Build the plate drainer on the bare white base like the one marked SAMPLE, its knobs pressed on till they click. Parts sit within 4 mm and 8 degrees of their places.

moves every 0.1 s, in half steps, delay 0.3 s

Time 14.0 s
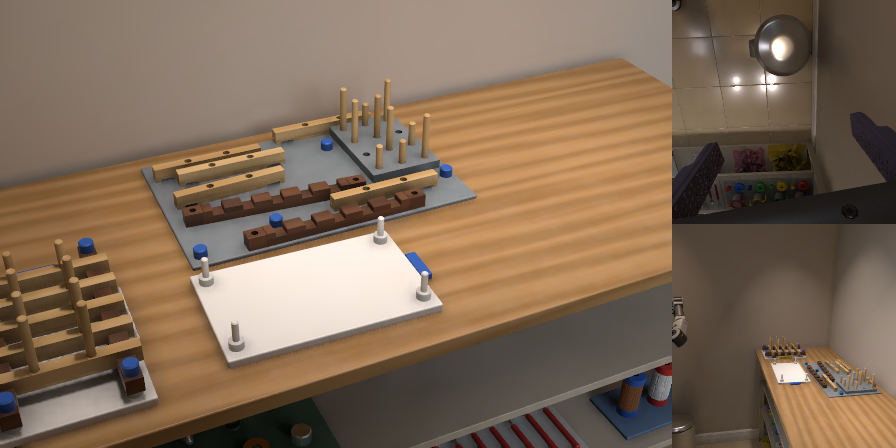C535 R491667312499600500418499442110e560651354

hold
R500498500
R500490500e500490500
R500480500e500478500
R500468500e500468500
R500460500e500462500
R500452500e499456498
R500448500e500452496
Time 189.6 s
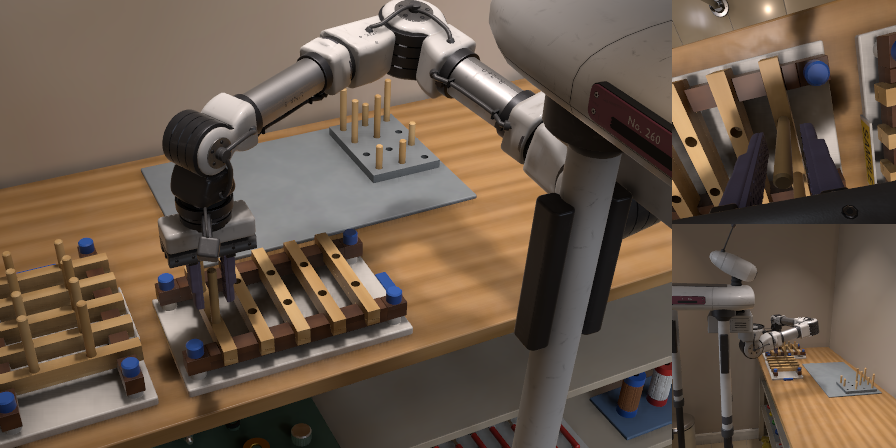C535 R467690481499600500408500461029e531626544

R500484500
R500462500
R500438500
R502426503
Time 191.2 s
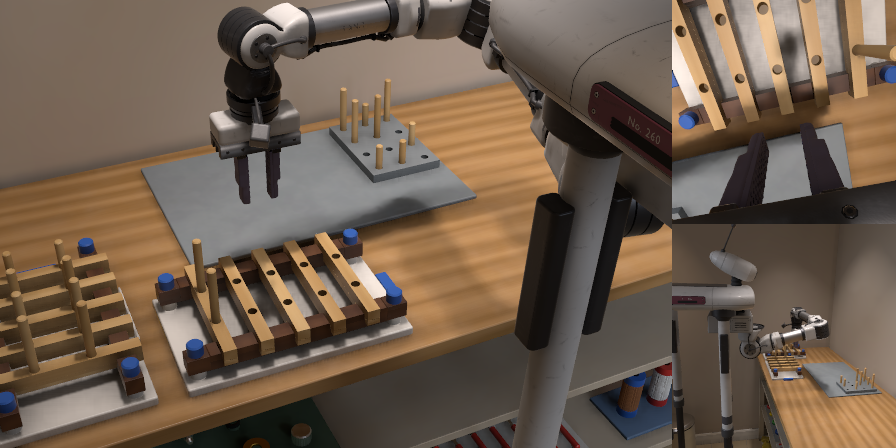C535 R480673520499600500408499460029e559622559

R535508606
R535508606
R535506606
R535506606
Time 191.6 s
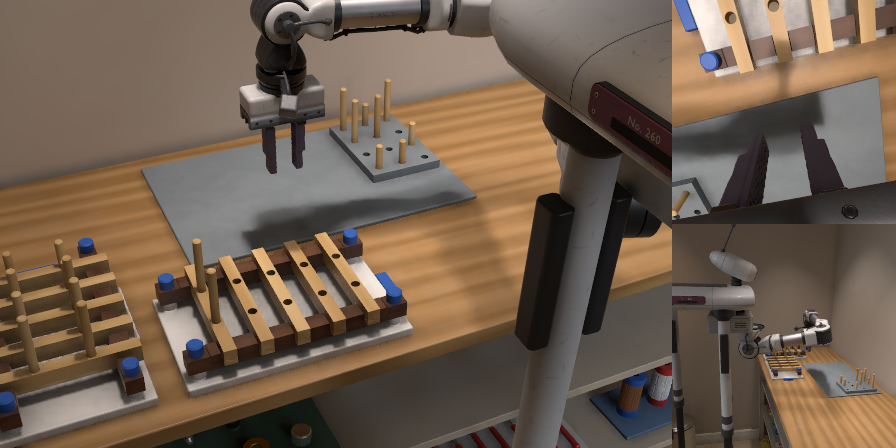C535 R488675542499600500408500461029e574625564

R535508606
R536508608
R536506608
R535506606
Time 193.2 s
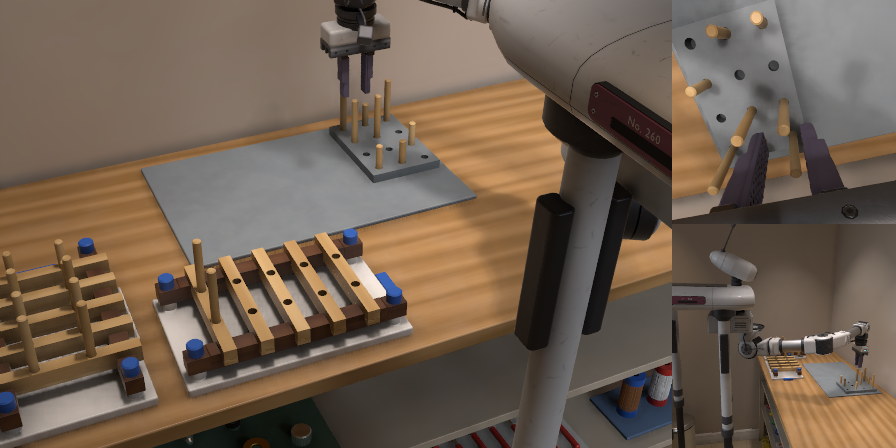C535 R513682616500600501408500460029e588633566

R500502500
R499524498
R499546498
R500562500
R500562500
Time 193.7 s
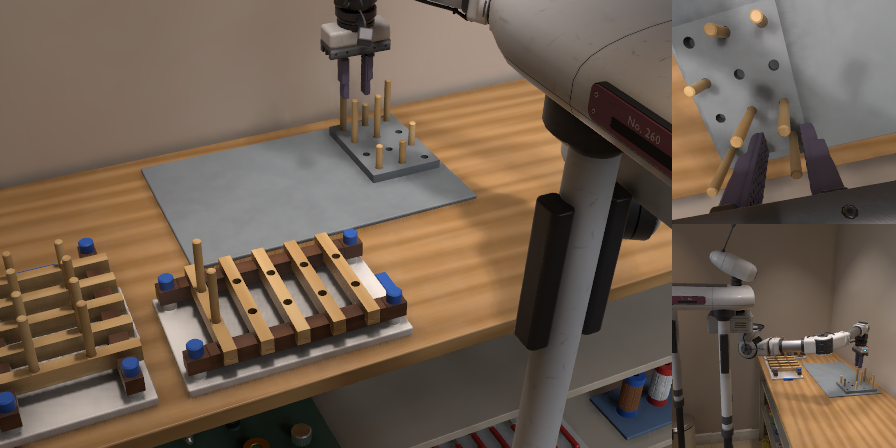C535 R513683616500600501408500460029e588634566

R502550499
R500530500
R500514500
hold
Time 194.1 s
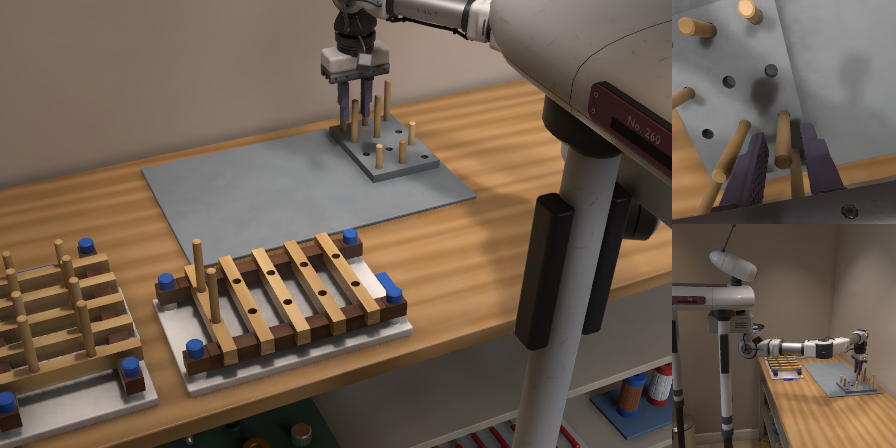C535 R513695616500600501408500461029e589639567

R500500500
R500500500500500500471
hold
R500500500
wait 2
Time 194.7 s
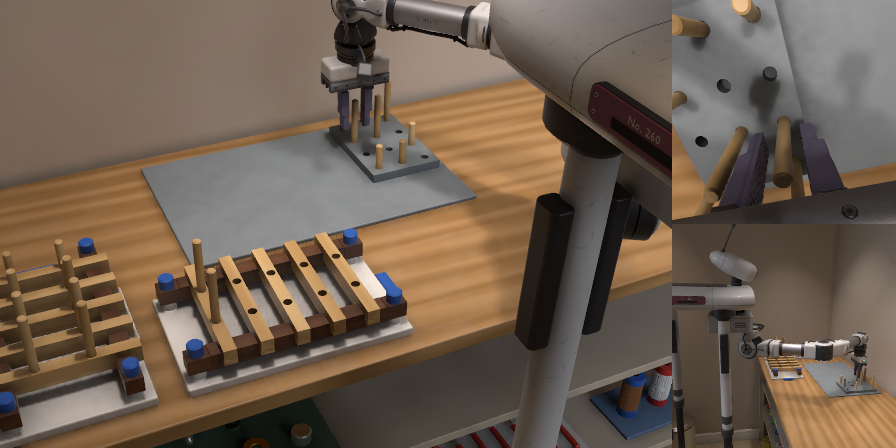C535 R513698616500600501408500461029e589641567

hold
hold
hold
R500492500
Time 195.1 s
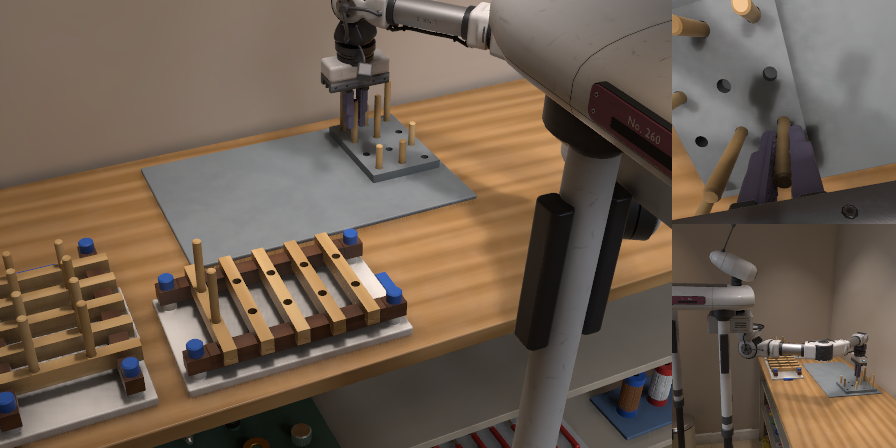C535 R513698616500600501408500461011e589641567

R500482500
R500472500
R498464497
R492456477
R482454450
R473464422
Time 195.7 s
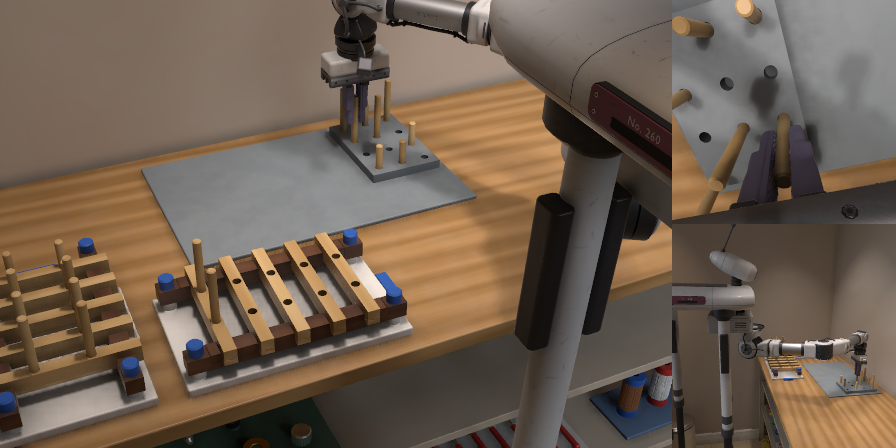C535 R513695616500600501408500461011e589639567

R466478403
R462488393
R461490392
R461492392e488500500
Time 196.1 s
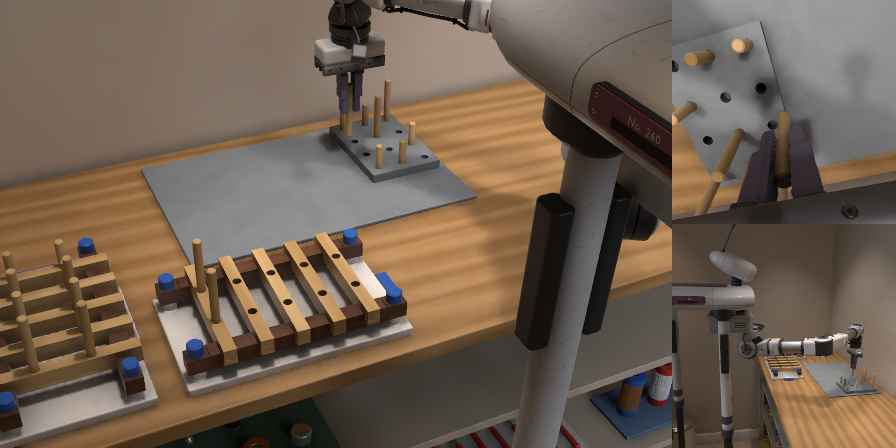C535 R510686607500600501408500461011e591635566

R461494392
R461494392
R461492392
R462492393
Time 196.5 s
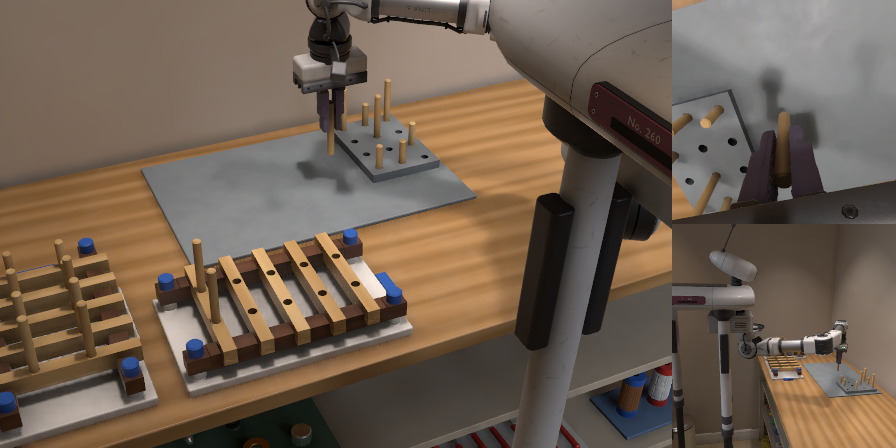C535 R502684585500600501408501461011e590633566

R461492392
R462492393
R462492393
R462492393
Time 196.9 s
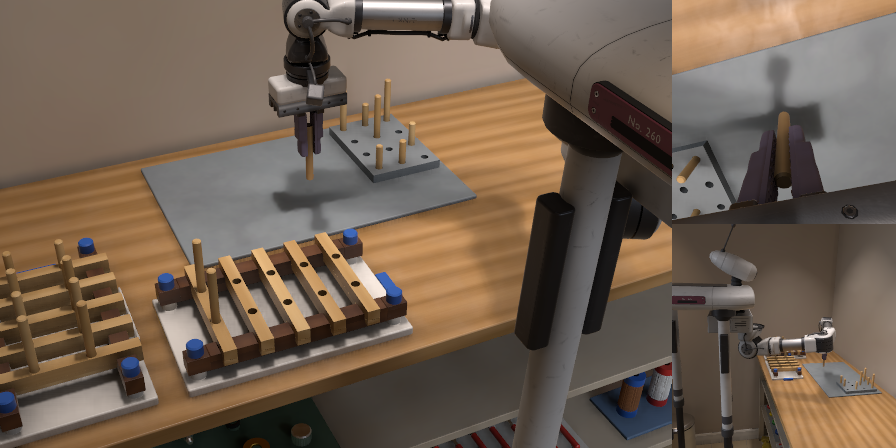C535 R494683563500600501408501461011e584632566

R461492392
R461492392
R461492392
R462492393
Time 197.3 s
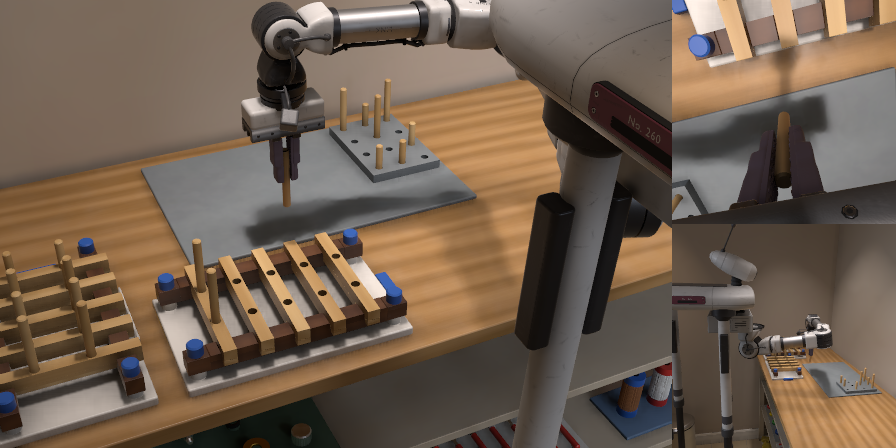C535 R486681541500600501408501461011e573629564

R463494395
R466504407
R472514423
R483522451
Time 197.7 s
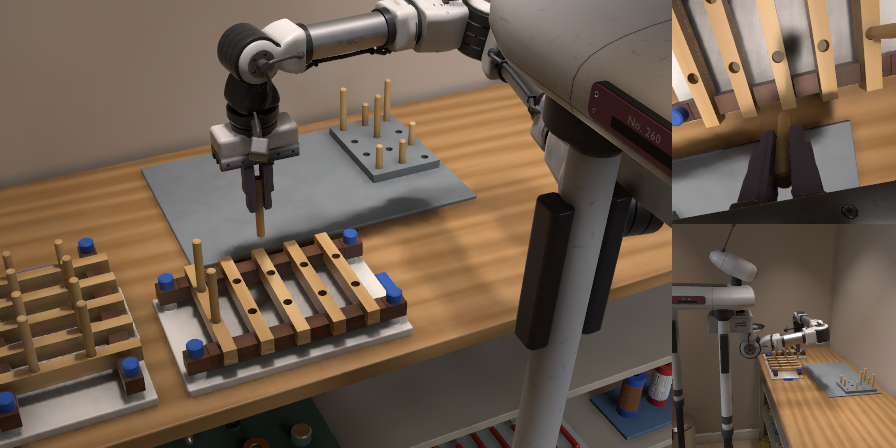C535 R478680518500600501408501461011e557627560

R492522477
R498514494
hold
hold
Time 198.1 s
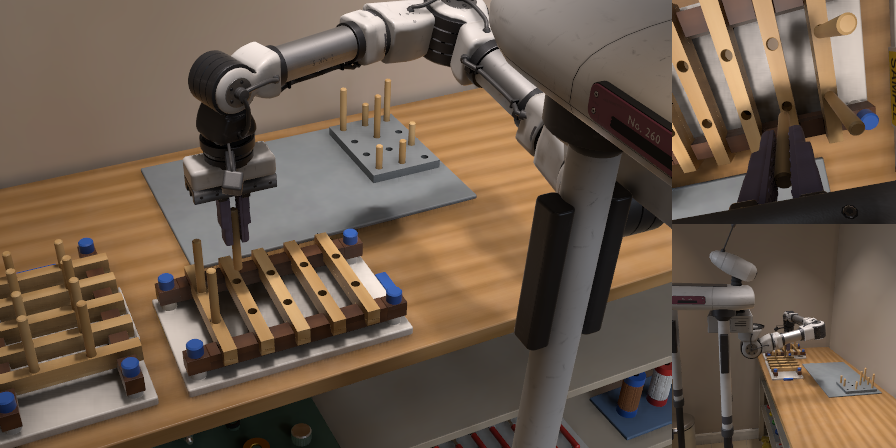C535 R472682502500600501408501460011e545626554

hold
R500506500
R498510501
R498514501
R500516500
